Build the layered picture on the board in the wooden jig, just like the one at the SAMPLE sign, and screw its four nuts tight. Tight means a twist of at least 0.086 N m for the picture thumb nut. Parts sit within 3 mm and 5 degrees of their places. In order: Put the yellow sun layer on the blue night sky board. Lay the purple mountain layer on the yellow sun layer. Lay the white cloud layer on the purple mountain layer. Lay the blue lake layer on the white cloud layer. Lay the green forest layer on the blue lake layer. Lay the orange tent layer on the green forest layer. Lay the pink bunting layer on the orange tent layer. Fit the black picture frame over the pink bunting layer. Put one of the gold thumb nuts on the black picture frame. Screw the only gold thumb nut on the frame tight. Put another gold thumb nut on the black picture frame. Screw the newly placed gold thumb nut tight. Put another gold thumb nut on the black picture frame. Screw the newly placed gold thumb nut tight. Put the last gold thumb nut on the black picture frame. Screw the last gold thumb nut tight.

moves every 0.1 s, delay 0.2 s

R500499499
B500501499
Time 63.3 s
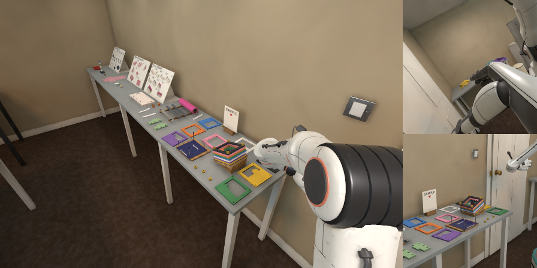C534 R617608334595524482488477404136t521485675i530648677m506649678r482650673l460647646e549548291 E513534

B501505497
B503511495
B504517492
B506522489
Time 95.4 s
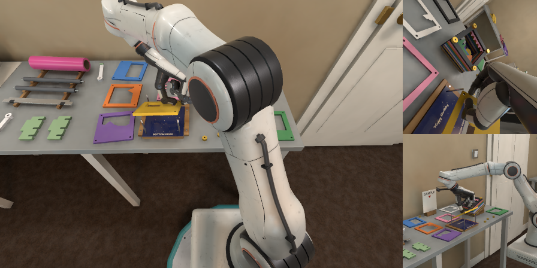C555 R482617362497595470600504500001t525550654i526581656m509564589r486560580l469559573e512541296 E500554

R501490497515499501500
R501491497515500501500
R501492497514500501500
R502493496514500501500
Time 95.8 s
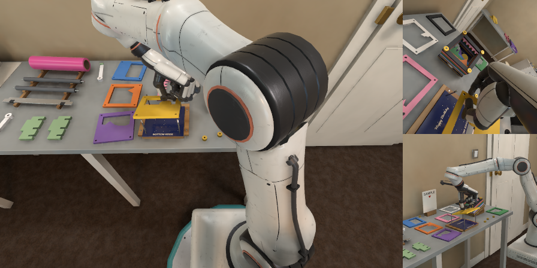C555 R482614363496599490600504502001t525550654i526581656m509564589r486560580l469559573e518535285 E500554

R502495496514500501500
R502496497513499500500
R501497498509499500500
R501498499504500501500
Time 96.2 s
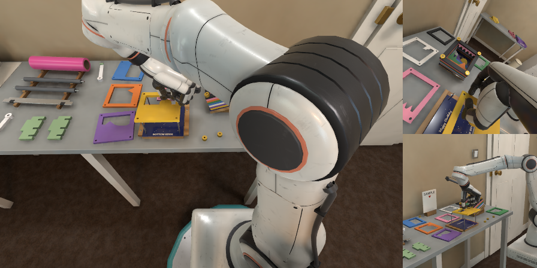C555 R482611363495599513600504504001t525550654i526581656m509564589r486560580l469559573e523532276 E500554

hold
hold
R501501504500500499500
R500504508500501498500
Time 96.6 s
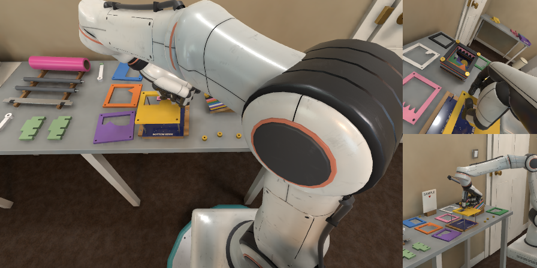C555 R482611363494599515600505504001t525550654i526581656m509564589r486560580l469559573e525531275 E500554

R500505510
R500505510500500499500
R501505508
R501505504500500500500
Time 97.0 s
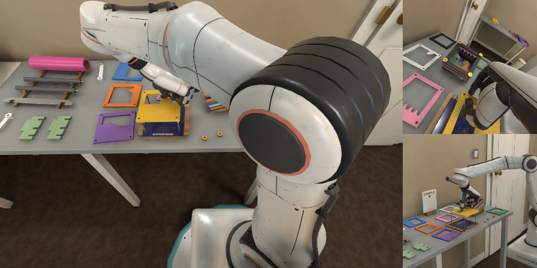C555 R482614367497599514600502503001t525550654i526581656m509564589r486560580l469559573e522532278 E500554

R501502501
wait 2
R501500500
R501502500
R501504500
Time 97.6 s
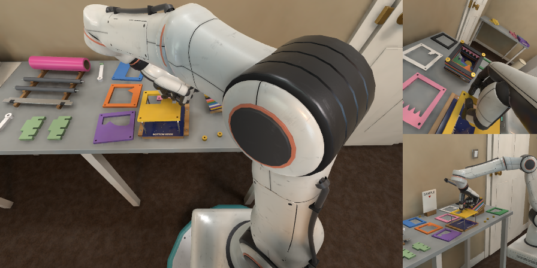C555 R482615368497599514600502503001t525550654i526581656m509564589r486560580l469559573e521533279 E500554

R501504499
R501505499
R501506499
R501504500
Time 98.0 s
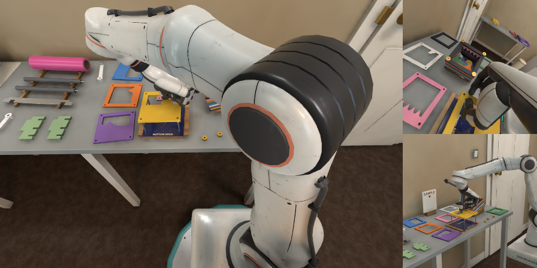C555 R482617368497599514600502503001t525550654i526581656m509564589r486560580l469559573e520533280 E500554

R501501500
hold
hold
R500506499
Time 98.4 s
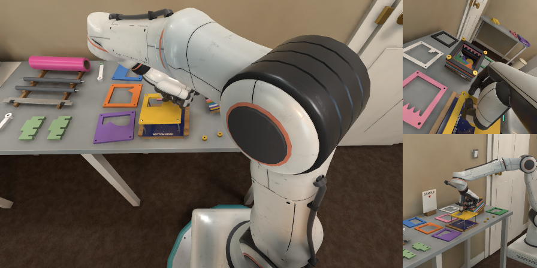C555 R482619368497599514600502503001t525550654i526581656m509564589r486560580l469559573e520533280 E500554

R500513499
R500517499
R501516499
R501509499
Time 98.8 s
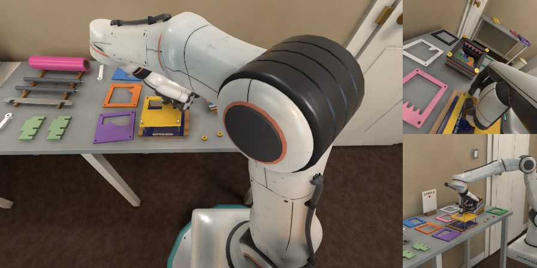C555 R482625368497599514600502503001t525550654i526581656m509564589r486560580l469559573e519533281 E500554

R501502499
R501499499
hold
R501500500
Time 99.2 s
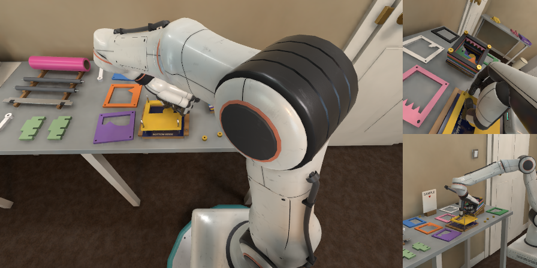C555 R482626368497599514600502503001t525550654i526581656m509564589r486560580l469559573e519534281 E500554

R501504499
R501508499500500499500
R501512500
R501513500
R501512500
